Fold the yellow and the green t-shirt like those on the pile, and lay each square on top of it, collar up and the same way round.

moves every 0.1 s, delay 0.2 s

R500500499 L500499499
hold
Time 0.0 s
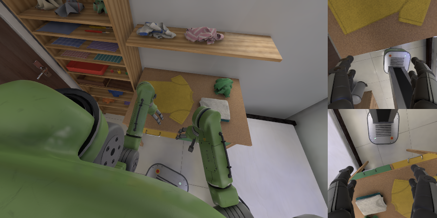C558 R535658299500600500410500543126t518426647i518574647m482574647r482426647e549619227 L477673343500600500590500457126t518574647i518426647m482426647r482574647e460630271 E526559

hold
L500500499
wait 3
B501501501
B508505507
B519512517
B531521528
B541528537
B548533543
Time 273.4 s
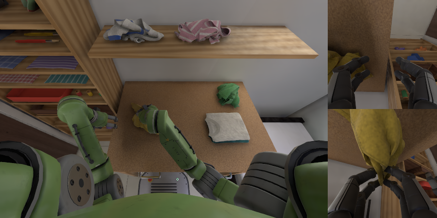C557 R473640337466573559417507444002t518491647i518509647m482508647r482492647e542636255 L424648323500597525400500500060t518538647i518462647m482462647r482538647e450629247 E500557

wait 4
R501496499500500500500
R498490504497500498500
R494483509495500497500
R491478512494499497500
R491477513494499496500
R492477513494500496500
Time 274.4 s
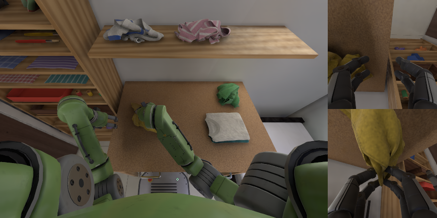C557 R471637339468577556418507444002t518491647i518509647m482508647r482492647e535632262 L424648323500597525400500500060t518538647i518462647m482462647r482538647e450629248 E500557

R492477512494500496500
R492477512493499497500
R492476512493499497500
R492476512494499497500m500463475
R492476512494500496500
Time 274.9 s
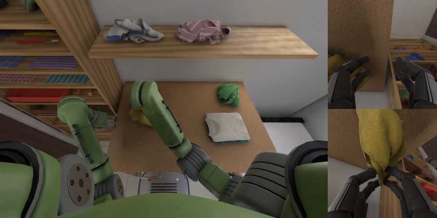C557 R466627347473585545419505442002t518491647i518509647m482508647r482492647e524620275 L424648323500597525400500500060t518538647i518462647m482462647r482538647e450629247 E500557

R492476512494500496500
R493476511495499497500
R496482506497499499500
hold
hold
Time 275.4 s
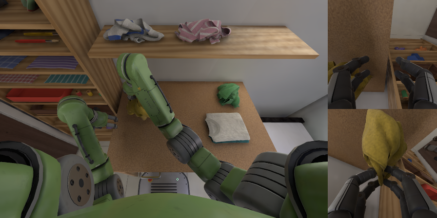C557 R461618353479591535420505440002t518491647i518509647m482508647r482492647e516606285 L424648322500597525400500500060t518538647i518462647m482462647r482538647e451628247 E500557

hold
hold
hold
hold
hold
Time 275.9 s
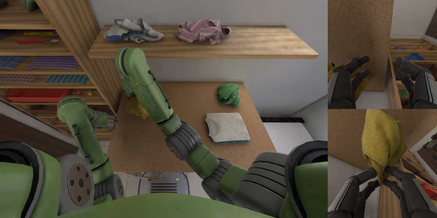C557 R461618353479592534420504440002t518491647i518509647m482508647r482492647e516606285 L424648322500597525400500500060t518538647i518462647m482462647r482538647e451628247 E500557

hold
hold
hold
hold
hold
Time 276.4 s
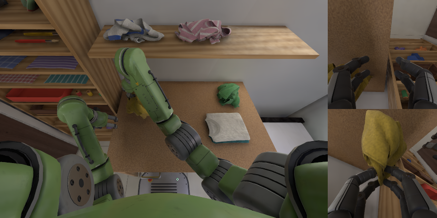C557 R461618353479592534420504440002t518491647i518509647m482508647r482492647e516606285 L424648322500597525400500500060t518538647i518462647m482462647r482538647e451628247 E500557

hold
hold
hold
hold
hold
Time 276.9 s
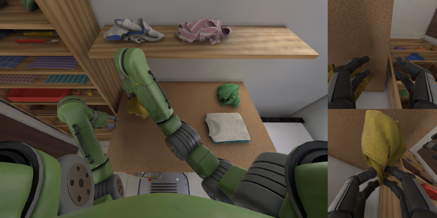C557 R461618353479592534420504440002t518491647i518509647m482508647r482492647e516606285 L424648322500597525400500500060t518538647i518462647m482462647r482538647e451628247 E500557

hold
hold
hold
hold
hold
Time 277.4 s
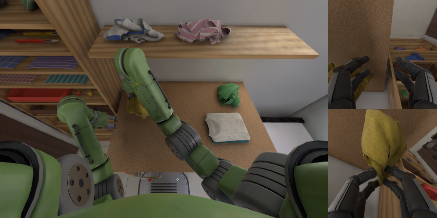C557 R461618353479592534420504440002t518491647i518509647m482508647r482492647e516606285 L424648322500597525400500500060t518538647i518462647m482462647r482538647e451628247 E500557

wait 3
R503491496
R504488495
R504487495
R504487495i500463475
R504486494
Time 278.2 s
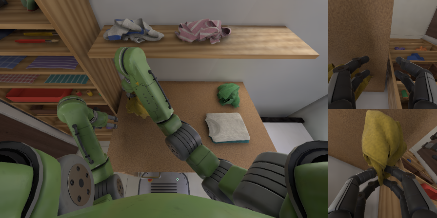C557 R462617353479592534420504440002t518491647i518509647m482508647r482492647e516605285 L424648322500597525400500500060t518538647i518462647m482462647r482538647e451628247 E500557

R504486494
R504487495
hold
hold
hold
hold
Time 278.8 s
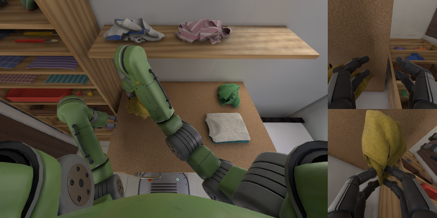C557 R462616352479592534420504440002t518491647i518509647m482508647r482492647e517605284 L424648322500597525400500500060t518538647i518462647m482462647r482538647e451628246 E500557

hold
hold
R504486495
R504483494
R505482493
R505481492
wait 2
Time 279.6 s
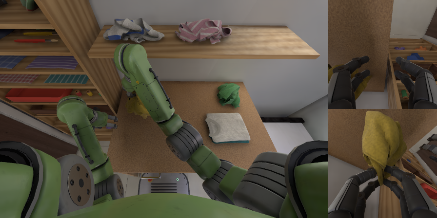C557 R463614351479592534420504440002t518491647i518509647m482508647r482492647e517604283 L424648322500597525400500500060t518538647i518462647m482462647r482538647e451628246 E500557

Rr500536475
hold
R502498496500500500500 L502498497
hold
L502499497500500500500
R502488497501500501500
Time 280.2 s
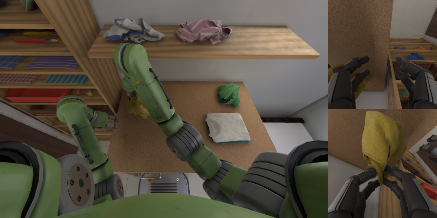C557 R463615350480592533420504440002t518491647i518509647m482508647r482492647e517605283 L424647322500597526400500500060t518538647i518462647m482462647r482538647e451628246 E500557

hold
hold
hold
hold
hold
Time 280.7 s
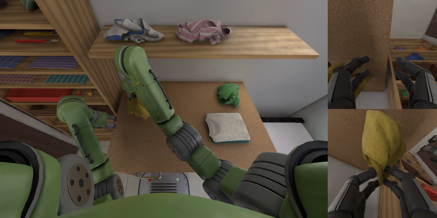C557 R463616351480592533420504440002t518491647i518509647m482508647r482492647e517605284 L424648322500597525400500500060t518538647i518462647m482462647r482538647e451628246 E500557

R503489496
hold
hold
hold
hold
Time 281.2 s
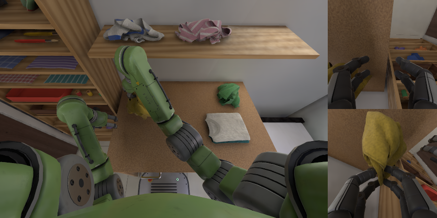C557 R463616351480592533420504440002t518491647i518509647m482508647r482492647e517605284 L424647322500597525400500500060t518538647i518462647m482462647r482538647e451628246 E500557

hold
hold
hold
hold
hold
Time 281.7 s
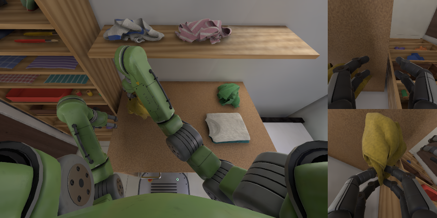C557 R463616351480592533420504440002t518491647i518509647m482508647r482492647e517605284 L424647322500597525400500500060t518538647i518462647m482462647r482538647e451628246 E500557

hold
hold
hold
hold
hold
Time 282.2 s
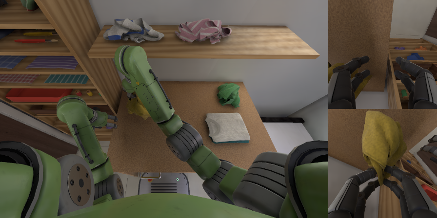C557 R463616351480592533420504440002t518491647i518509647m482508647r482492647e517605284 L424647322500597525400500500060t518538647i518462647m482462647r482538647e451628246 E500557

hold
hold
hold
hold
L502506502499500500500t500499500i500501500m500501500r500498500
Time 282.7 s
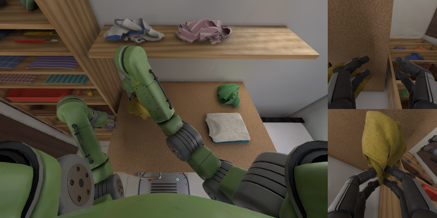C557 R463616351480592533420504440002t518491647i518509647m482508647r482492647e517605284 L424647322500597525400500500060t518538647i518462647m482462647r482538647e451628246 E500557

L503514506497500500500t500496499i500505499m500506499r500494499e497502508
L503518508495500500500t500498500i500502500m500502500r500498500e497500509
L503518508495500501500t500496499i500506499m500506499r500494499
L503518507496500501500t500490499i500513498m500513498r500487498
L503517507496500500500t500497500i500503500m500503500r500497500
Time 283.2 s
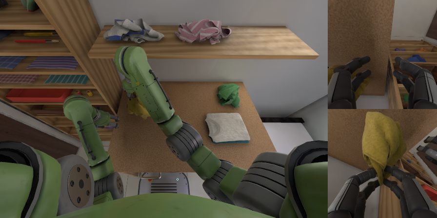C557 R463617351480592533420504440002t518491647i518509647m482508647r482492647e517605284 L425655326500598520400500500054t518535646i518465646m482465647r482534647e450630250 E500557

L503517508496500500500t500497500i500504500m500505500r500495500
L502517508496500500500t500501501i500498502m500497501r500503501
L503517508496500500500i500499501
L503517508497500501500t500499501i500500501m500499501r500501501
L503517508497500501500t500497499i500505499m500506499r500494499
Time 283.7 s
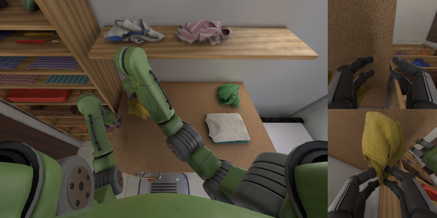C557 R463617351480592533420504440002t518491647i518509647m482508647r482492647e517605283 L425665331500599511400500500042t518529646i518471646m482472646r482528646e448632256 E500557

L502516507496500500500t500499500i500501500m500501500r500499500
L502509503
hold
hold
L502498497
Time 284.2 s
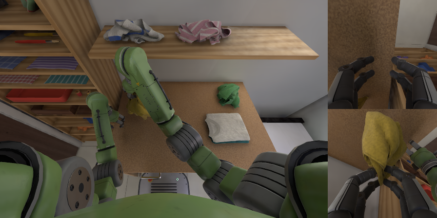C557 R463617351480592533420504440002t518491647i518509647m482508647r482492647e517605283 L426673334500600505400500500040t518528647i518473647m482473646r482527646e447633260 E500557

hold
hold
R503489496
L502498498
hold
hold
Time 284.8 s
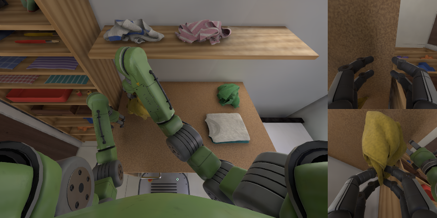C557 R463617351480592533420504440002t518491647i518509647m482508647r482492647e517605283 L426673335500600505400500500040t518528647i518472647m482472647r482527647e447633260 E500557

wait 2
R503486496
R503483496
R503482496502501502500
R503481495
R503479495
R503478495502500501500 L502497497
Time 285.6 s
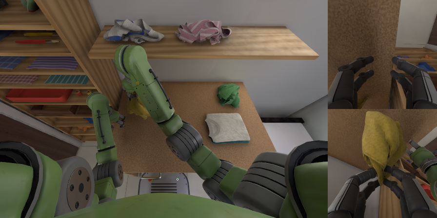C557 R463615351480592533420504440002t518491647i518509647m482508647r482492647e517604283 L426673334500600505400500500040t518528647i518472647m482472647r482527647e447633260 E500557

R504477495503500502500
R504477494
hold
hold
R504481493
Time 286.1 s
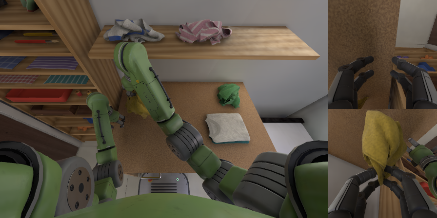C557 R463613351479592534420504440002t518491647i518509647m482508647r482492647e517603283 L426673334500600505400500500040t518528647i518472647m482472647r482527647e447633259 E500557

hold
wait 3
R505478493
R506476491
R506474490
R506474490
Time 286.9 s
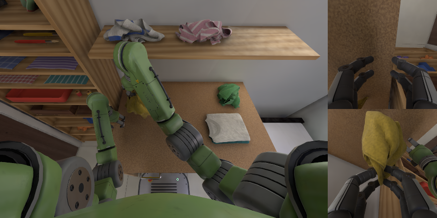C557 R463612350479592534420504440002t518491647i518509647m482508647r482492647e517602283 L426673334500600505400500500040t518528647i518472647m482472647r482527647e447633259 E500557

R506475491
Rr500536475
hold
hold
hold
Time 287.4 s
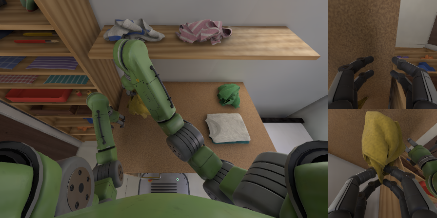C557 R464611349479592534420504440002t518490647i518508647m482507647r482492647e518602282 L426673334500600505400500500040t518528647i518472647m482472647r482527647e448633258 E500557

hold
hold
R505478492
R506476491
R506474490
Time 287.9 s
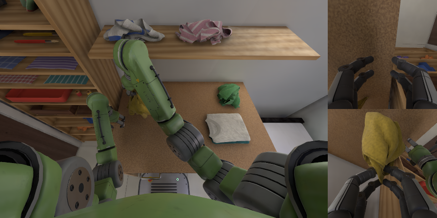C557 R464611349479592534420504440002t518490647i518508647m482507647r482492647e518602282 L426673334500600505400500500040t518528647i518472647m482472647r482527647e448633258 E500557

R507472490
R506476490t500527484
hold
Rm500462473
R504482495r500536474
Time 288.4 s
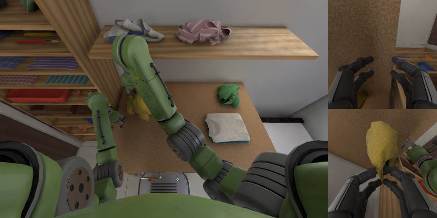C557 R465607349480592533420504440001t518491647i518507646m482508648r482493648e517599283 L426673334500600505400500500040t518528647i518472647m482472647r482527647e447633260 E500557

hold
hold
hold
hold
hold
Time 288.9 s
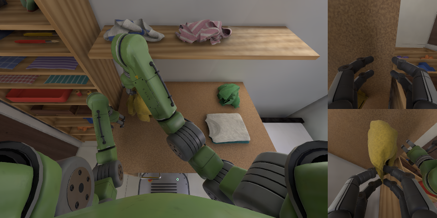C557 R465607348480592533420504440001t518491647i518507646m482508648r482493648e518599282 L426673334500600505400500500040t518528647i518472647m482472647r482527647e447633259 E500557

R504480493
R505477492
R506475491
R506475491
R506477492
hold
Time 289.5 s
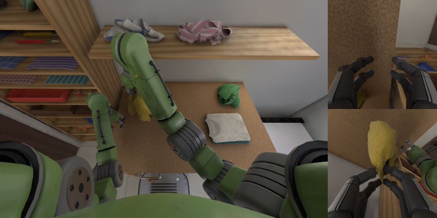C557 R465606347480592533420504440001t518491647i518507646m482507648r482492648e518597281 L426673334500600505400500500040t518528647i518472647m482472647r482527647e447633259 E500557

hold
R504479492
hold
hold
R505479493
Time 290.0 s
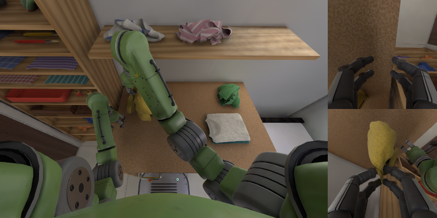C557 R465605347480593533420504440001t518491647i518507647m482507648r482492648e518597281 L426673334500600505400500500040t518528647i518472647m482472647r482527647e447633259 E500557

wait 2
R505476492
R506474491
R506472490r500537473
R507475490i500464476r500538473
R505485492m500468477r500535475
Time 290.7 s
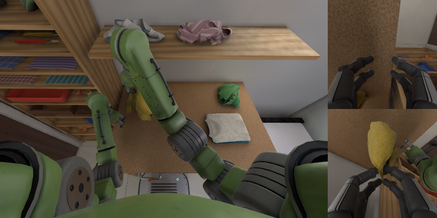C557 R466601346479591534420504440000t518491647i518507647m482503645r482494647e518595282 L426673334500600505400500500040t518528647i518472647m482472647r482527647e447633259 E500557

R503488496
hold
hold
hold
hold
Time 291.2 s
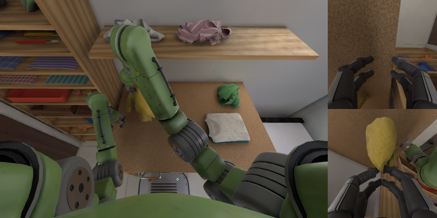C557 R466600346478591535420504440000t518490647i518506647m482503645r482494647e519595281 L426673334500600505400500500040t518528647i518472647m482472647r482527647e447633259 E500557

hold
hold
R504486495
R505484493
R506482492t500528483
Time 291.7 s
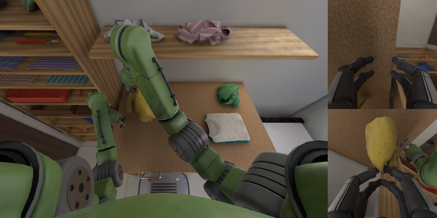C557 R466600346478591535420504440000t518490647i518506647m482503645r482494647e519595281 L426673334500600505400500500040t518528647i518472647m482472647r482527647e447633260 E500557

R506482491
R505483492
hold
hold
Ri500465475
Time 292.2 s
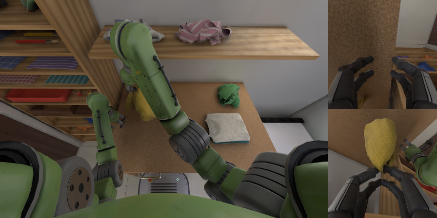C557 R467598345478591535420504440000t518490648i518506647m482503645r482494647e519594280 L426673334500600505400500500040t518528647i518472647m482472647r482527647e447633259 E500557

hold
hold
hold
Rt501529483
hold
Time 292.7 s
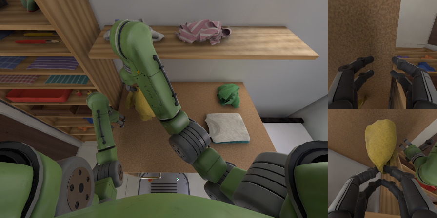C557 R467598345478591535420504440000t518490648i518506647m482503645r482494647e519594281 L426673334500600505400500500040t518528647i518472647m482472647r482527647e447633260 E500557

R504486494
R505484493
R506482492i500464475r500536475
R506481491
R505483492e498490502
